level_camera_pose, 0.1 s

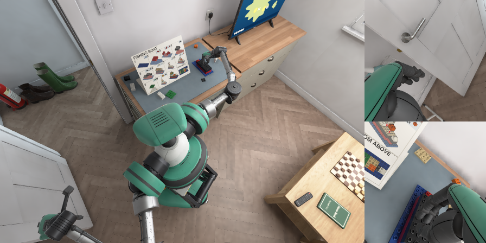R 226 946 1029, 0 100 0, -57 0 82, 5, tips 15 37 125, 23 57 126, 7 57 126, -10 40 66, -21 39 60. L -443 788 -45, 0 100 -1, 100 0 8, 96, tips 15 12 123, 21 -106 124, 4 -106 125, -13 -107 122, -28 -104 102. Base. Camera 1054, 4 88 46, 100 -4 0
R557736507500600500443500582005t500500500i500500500m500500500r500500500l500500500 L389697239500600499600500508096t500500500i500500500m500500500r500500500l500500500 B500500500

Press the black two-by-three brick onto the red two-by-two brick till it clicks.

R546735500500600500444500583027t500487500i500513500m500513500
